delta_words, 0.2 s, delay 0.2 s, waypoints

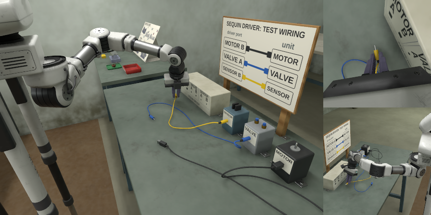R 44 443 944, -3 94 33, 100 1 7, 11. Base. Camera 484, -3 48 88, 100 6 0

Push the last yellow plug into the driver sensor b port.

R right 30 up 40 near 110 tipnear 5 cw 41 tipright 4 close 11 B500500500
